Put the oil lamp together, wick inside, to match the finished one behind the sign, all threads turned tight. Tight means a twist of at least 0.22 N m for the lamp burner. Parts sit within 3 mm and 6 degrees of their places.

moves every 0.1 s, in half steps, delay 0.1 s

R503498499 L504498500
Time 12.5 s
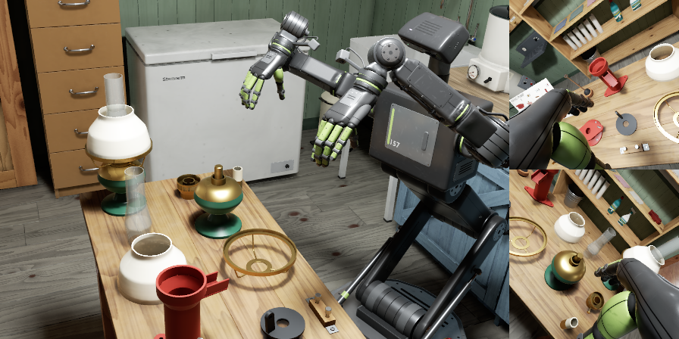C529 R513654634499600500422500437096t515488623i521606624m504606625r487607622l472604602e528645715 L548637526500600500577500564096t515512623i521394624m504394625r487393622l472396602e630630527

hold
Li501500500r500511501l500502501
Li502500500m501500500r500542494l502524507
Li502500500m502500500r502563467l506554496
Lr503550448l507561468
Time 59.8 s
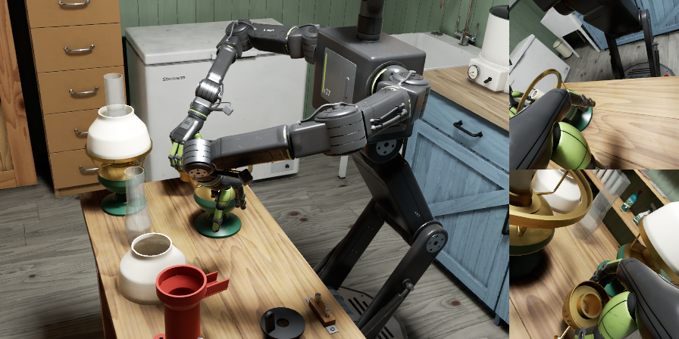C529 R456708640500600500435500424066t515505625i524586625m507586625r490543556l478541551e495633727 L491687536500600500455500411096t515512623i524396625m507394626r490460566l479461560e547619510

hold
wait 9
Rt504542492
hold
hold
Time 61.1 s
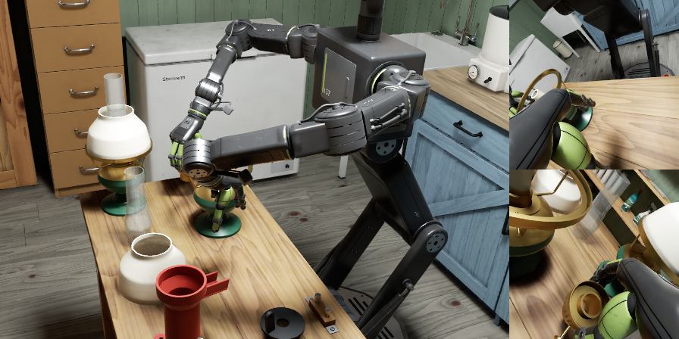C529 R456708640500600500435500424066t515505625i524586625m507586625r490543556l478541551e495633727 L491687536500600500455500411096t515512623i524396625m507394626r490460566l479461560e547619510

hold
R506480496
R510456491500498500500
R511420489500494500500e500466504
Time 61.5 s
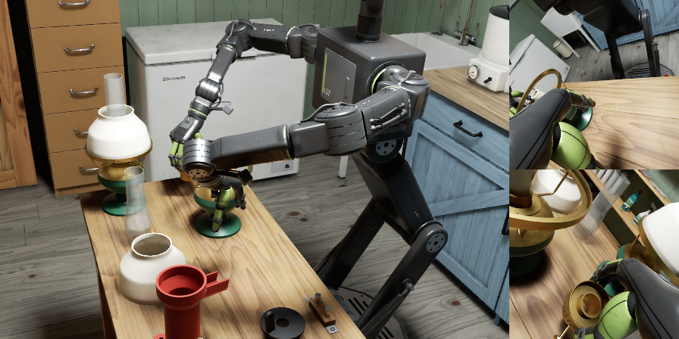C529 R456707640500600500435500424066t516505625i524586625m507586625r490543556l478541551e495632727 L491687536500600500455500411096t515512623i524396625m507394626r490460566l479461560e547619510

R511392494500490500500
R512374498500486500500
R513374499502484501500
R518394488502486501500
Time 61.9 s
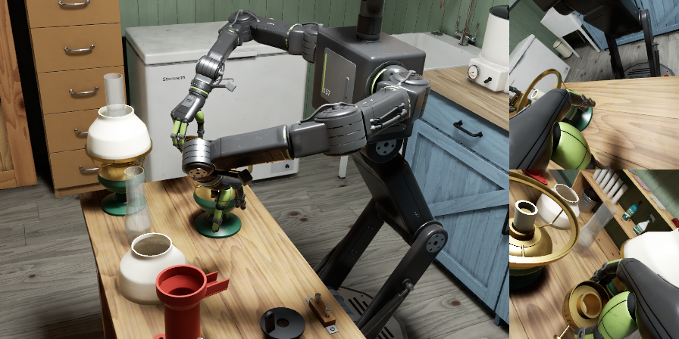C529 R458687638500600500440500420066t516505625i524586625m507586625r490543556l478541551e497625729 L491687536500600500455500411096t515512623i524396625m507394626r490460566l479461560e547619510

R525422469500488500500
R539442440500486500500
R551454415500486500500e451470438
R559472394500484500500
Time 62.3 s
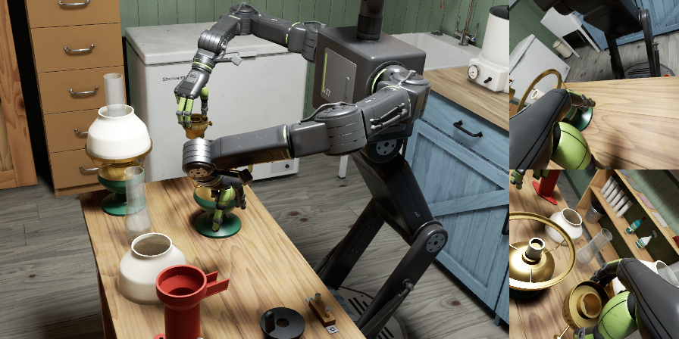C529 R463669632500600500448500414066t516505625i524586625m507586625r490543556l478541551e494620727 L491687536500600500455500411096t515512623i524396625m507394626r490460566l479461560e547619510

R562488387500484500500
R562504387500486500500
R555510397500490500500
R540510432498494499500
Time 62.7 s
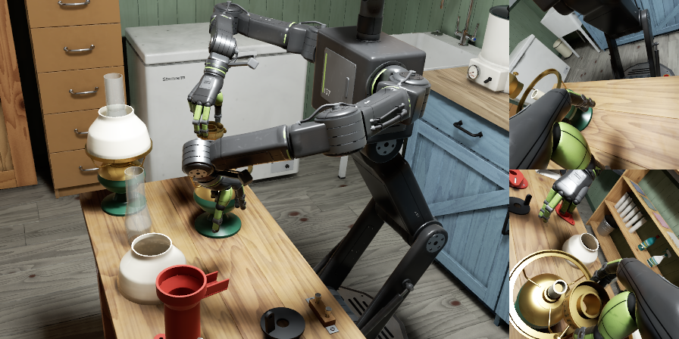C529 R475666608500600501458500409066t516505625i524586625m507586625r490543556l478541551e482615707 L491687536500600500455500411096t515512623i524396625m507394626r490460566l479461560e547619510

R521506468498496499500
R507502492
hold
hold
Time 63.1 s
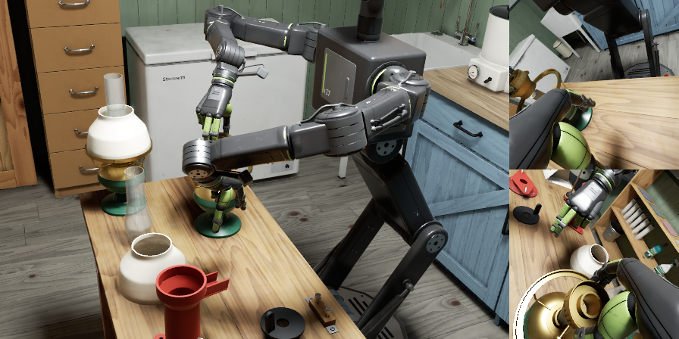C529 R481668598500600501462501408066t516505625i524586625m507586625r490543556l478541551e478616696 L491687535500600500455500411096t515512623i524396625m507394626r490460566l479461560e547619509

hold
hold
hold
hold
R502498505
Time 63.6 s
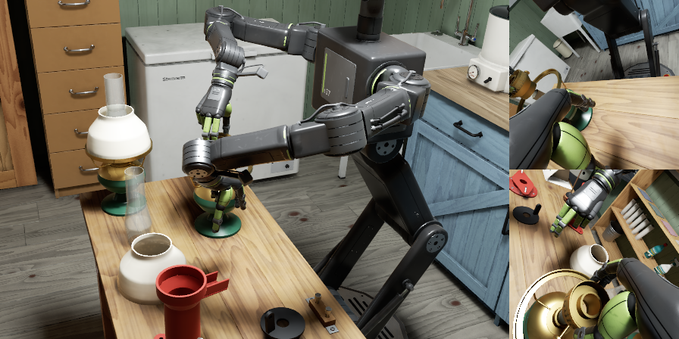C529 R481668598500600500461500408066t516505625i524586625m507586625r490543556l478541551e478616697 L491687535500600500455500411096t515512623i524396625m507394626r490460566l479461560e547619509

hold
hold
R502496501
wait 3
Rt502542492m499479496
hold
hold
R502498501
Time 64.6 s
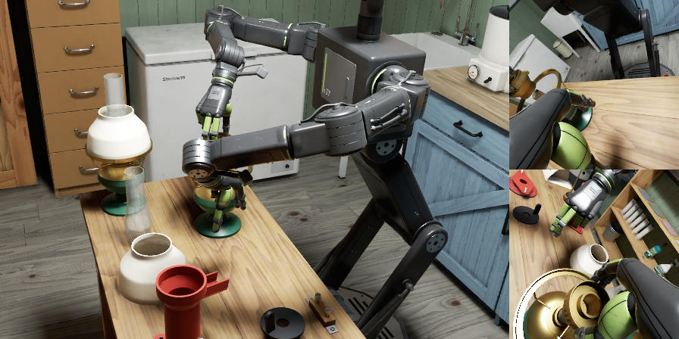C529 R481668598500600500461500408066t516505625i524586625m506586625r490543556l478541551e478616697 L491687536500600500455500411096t515512623i524396625m507394626r490460566l479461560e547619509

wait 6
Rt501542492
hold
hold
hold
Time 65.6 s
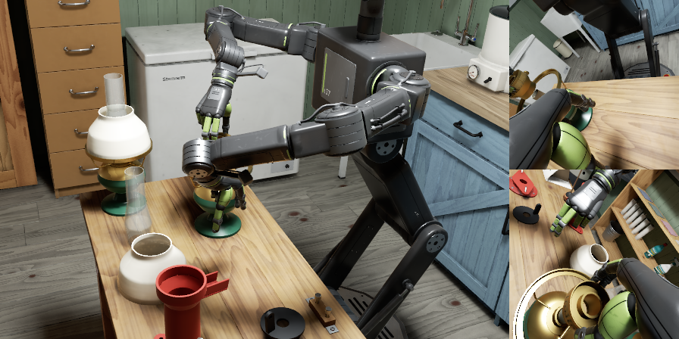C529 R481668598500600500461500408066t515505625i524586625m506586625r490543556l478541551e478616697 L491687536500600500455500411096t515512623i524396625m507394626r490460566l479461560e547619509

hold
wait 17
R499510502501500498500
R497522503500500494500e499510502
R497528503e499512502
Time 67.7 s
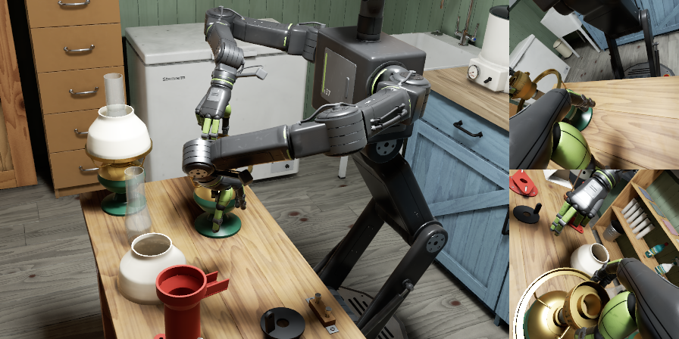C529 R480670598501600501462501408066t514505625i524586625m506586625r490543556l478541551e478616697 L491687536500600500455500411096t515512623i524396625m507394626r490460566l479461560e547619509

R499526502e499512497
R502524501
R502518501500500500500
R502514501
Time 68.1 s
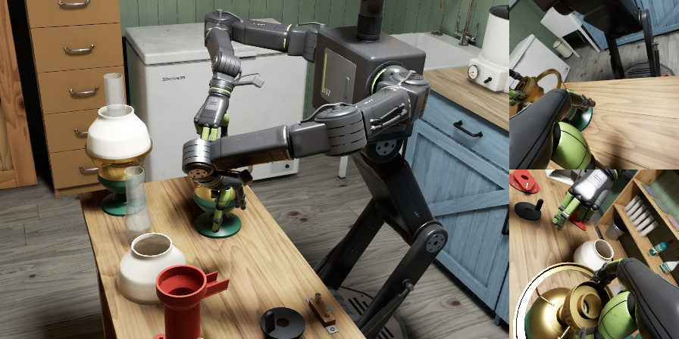C529 R480676599503600501462502408066t514505625i524586625m506586625r490543556l478541551e478619697 L491687536500600500455500411096t515512623i524396625m507394626r490460566l479461560e547619509

R502510501
hold
R503500503
hold
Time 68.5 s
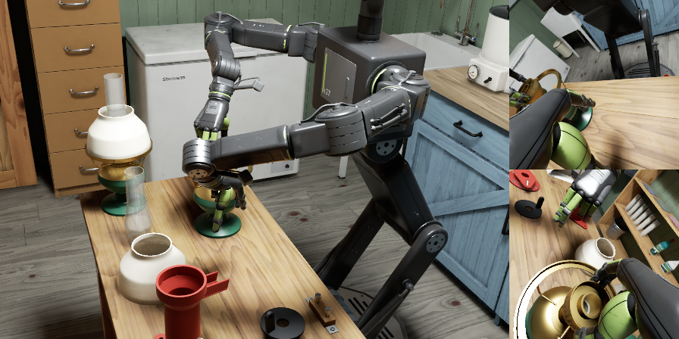C529 R480678599503600501462502408066t514505625i524586625m506586625r490543556l478541551e478621697 L491687536500600500455500411096t515512623i524396625m507394626r490460566l479461560e547619509

R502498501
hold
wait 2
R502510501
R502522501t504542492m500479496
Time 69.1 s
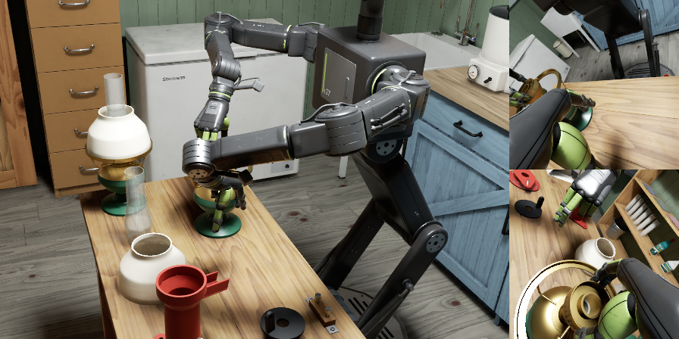C529 R480678599503600501462502408066t514505625i524586625m506586625r490543556l478541551e478621697 L491687536500600500455500411096t515512623i524396625m507394626r490460566l479461560e547619509

R501528503
R502526501
R502522501
R502516501
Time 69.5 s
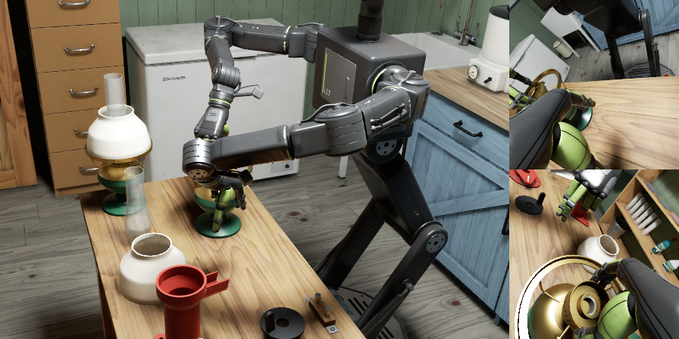C529 R480684599503600501462502408066t516505625i524586625m506586625r490543556l478541551e478624696 L491687536500600500455500411096t515512623i524396625m507394626r490460566l479461560e547619510

hold
hold
R499502502
hold
Rt501544492m500481496
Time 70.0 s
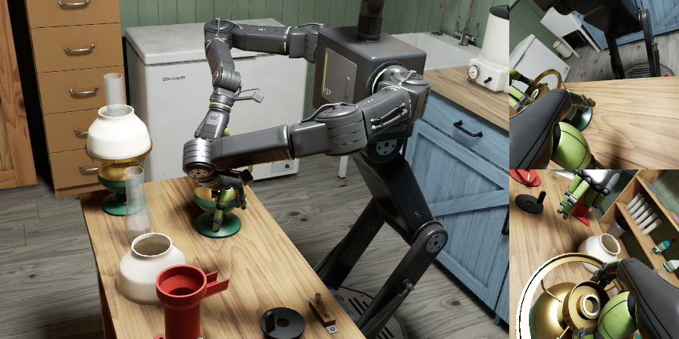C529 R480686599503600500462501408066t516504625i524585625m506585625r490543556l478541551e478625696 L491687536500600500455500411096t515512623i524396625m507394626r490460566l479461560e547619510

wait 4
R499502502502506501500
R500502504503530499500
R500504504503560499500
R500504504503586499500
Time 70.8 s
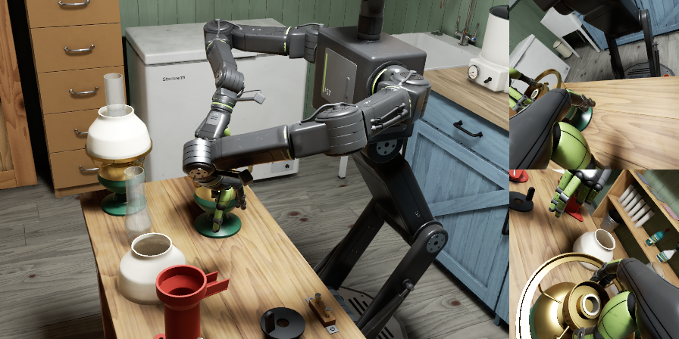C529 R480686599503600500449502414066t516504625i524585625m506585625r490543556l478541551e478626696 L491687536500600500455500411096t515512623i524396625m507394626r490460566l479461560e547619510

R502504507503604499500
R502504507503612497500
R503504508503612497500
R506506507505612498500e498496390
